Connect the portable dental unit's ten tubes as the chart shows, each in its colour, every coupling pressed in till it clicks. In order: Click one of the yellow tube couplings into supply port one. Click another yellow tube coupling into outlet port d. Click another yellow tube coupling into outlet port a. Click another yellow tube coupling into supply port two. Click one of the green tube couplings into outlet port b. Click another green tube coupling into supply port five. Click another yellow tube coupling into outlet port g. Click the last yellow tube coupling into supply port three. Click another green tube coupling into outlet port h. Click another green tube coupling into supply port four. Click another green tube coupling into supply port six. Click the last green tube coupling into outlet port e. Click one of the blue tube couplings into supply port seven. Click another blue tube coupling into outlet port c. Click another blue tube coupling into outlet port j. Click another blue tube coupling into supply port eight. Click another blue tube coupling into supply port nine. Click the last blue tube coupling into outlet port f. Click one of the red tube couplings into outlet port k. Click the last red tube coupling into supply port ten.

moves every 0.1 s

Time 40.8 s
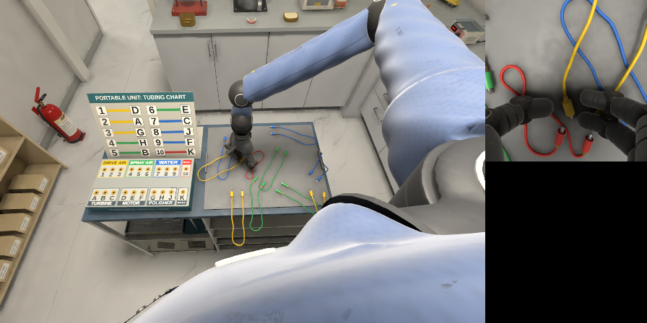C559 R495718388500600500428500570031t500473658i515526660m485526660e585571395 E475558

R500493499
R501490501
R504488503
R506487505
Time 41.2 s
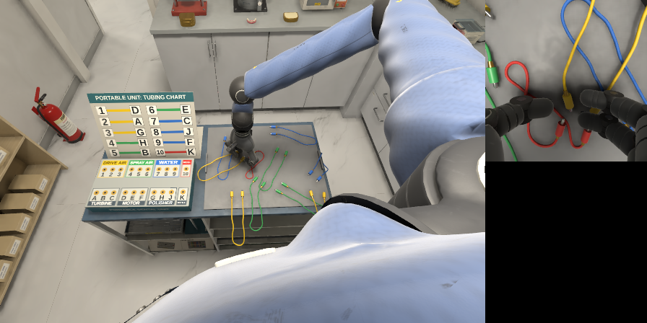C559 R496714389499600500428500570031t500473658i515526660m485526660e588569395 E475558

R508486507e508488499
R508487507e508488499
R506489506e508494498
R503493503
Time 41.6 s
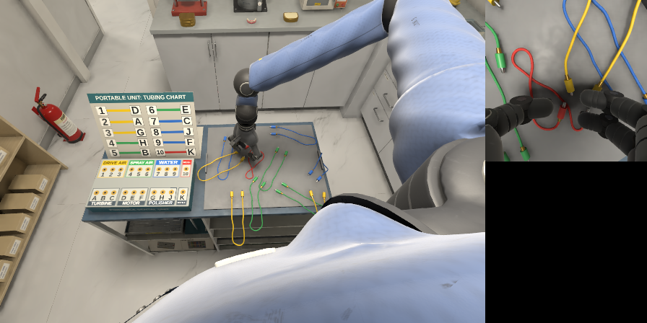C559 R499709393499600500428500570031t500473658i515526660m485526660e591565395 E475558

R501496500
hold
hold
R505487498t500498500i500502500m500502500
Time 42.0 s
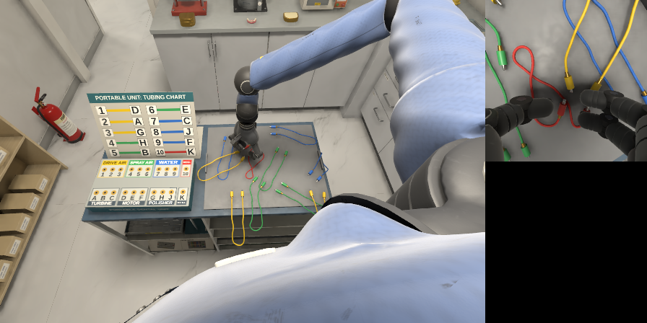C559 R500708393500600500428500570031t500473658i515526660m485526660e592564394 E475558

R509473497
R502462492
R490457486e499478502
R473457481
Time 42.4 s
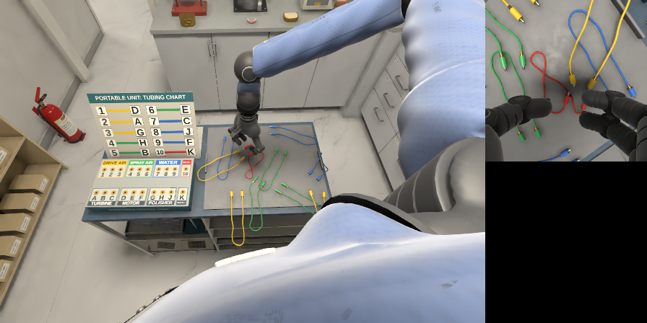C559 R499692389499600501428499570034t500471658i515528660m485528660e595557394 E475558

R460460478
R454464476e458484513
R452465476
R453466475
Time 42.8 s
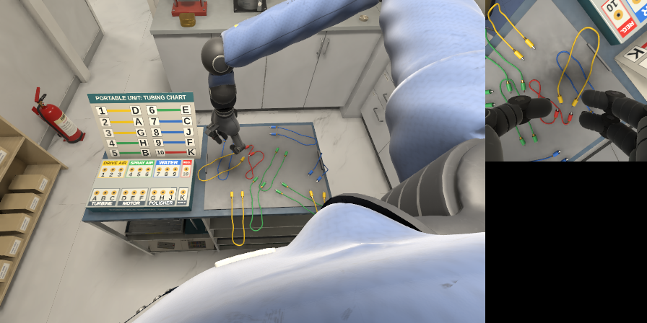C559 R479676379499600500428499570034t500471658i515528660m485528660e579549399 E475558

R454466475e454486508
R455466475e452483506
R454466476e451478504
R456468477e451465501
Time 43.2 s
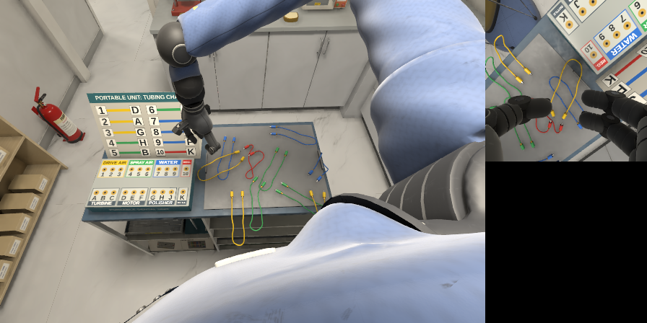C559 R459661368500600500428499570034t500471658i515528660m485528660e557540402 E475558

R460471478e454466498
R467476482e465480497
R476482487
R488489493
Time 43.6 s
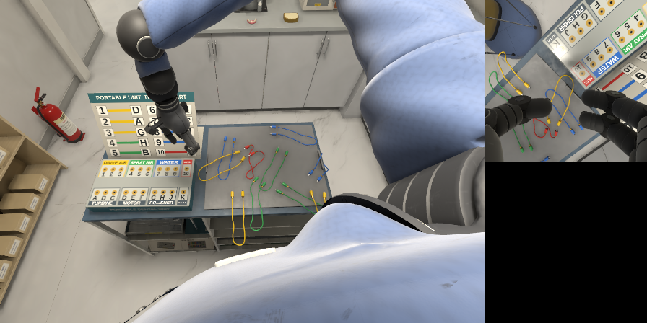C559 R447652362500600500428500570034t500471658i515528660m485528660e541529401 E475558

hold
R500499498
hold
hold
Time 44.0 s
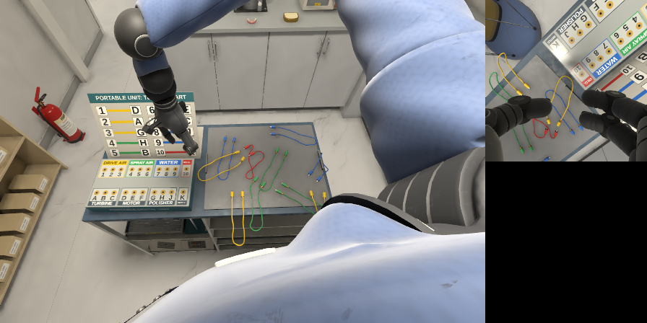C559 R447652361499600500428500570034t500471658i515528660m485528660e539529401 E475558

hold
R498499498
hold
hold
hold
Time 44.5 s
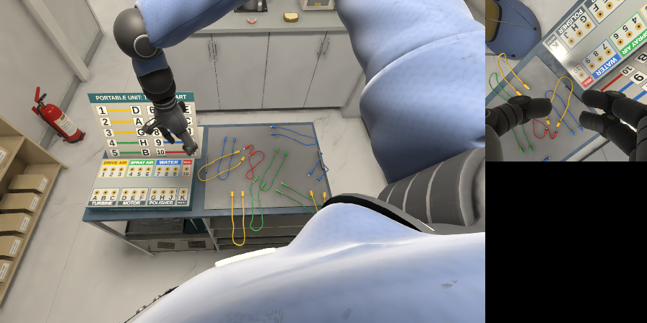C559 R446652361499600500428500570034t500471658i515528660m485528660e539529401 E475558

R504507499500497500500t500505500i500495500m500495500
R508516499500492500500
R510519500500483500500
R509518500501475500500t500502499i500499499m500499499e505507501
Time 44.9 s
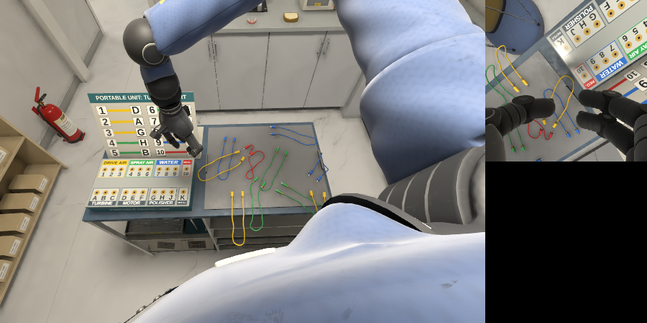C559 R449658362500600500419500559026t500476658i515524660m485523660e541533402 E475558

R510518500501470500500t500500501i500499500m500499500e506507501
R510519500500468500500t500500499i500498499m500497499e508508501
R511520500500468500500t500500501i500499501m500499501e508509501
R510520500500467500500e509509502
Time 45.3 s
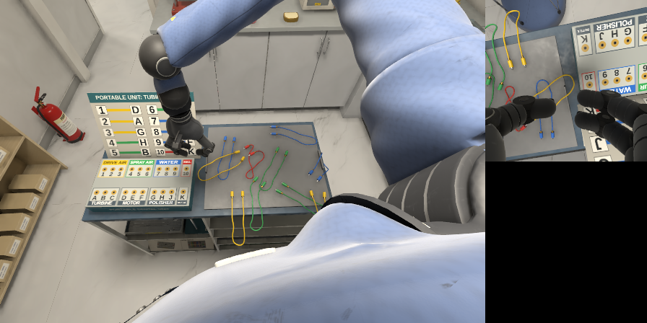C559 R454667363500600500401500515023t500476658i515522659m485522659e543535402 E475558

R511520500500467500500e507509501
R511521500500467500500e507508501
R511520501500467501500
R511519501500467501500
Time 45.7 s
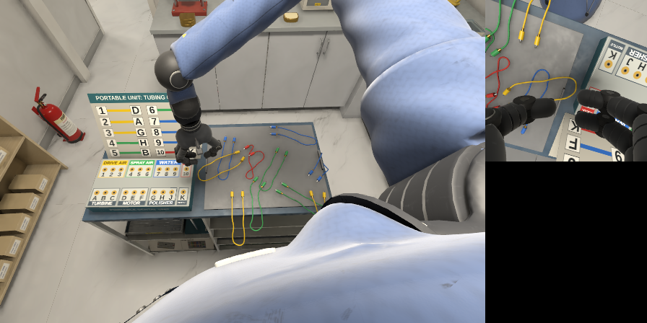C559 R459677363500600500407500464024t500476659i515522660m485522660e545539402 E475558

R513519502501467500500
R514518503501467500500e507506500
R514517504500467500500e509504500
R514516505500467500500
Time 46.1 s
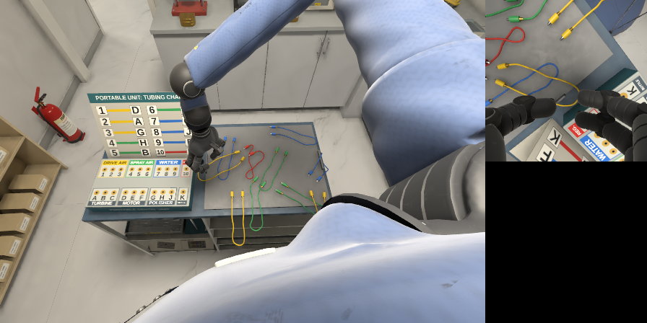C559 R465686365500600500437500423024t500476659i515522660m485522660e548541402 E475558

R515516506500467500500e522519500
R516515506500467501500e525521500
R518514507500468501500
R517512508501467500500e521512499
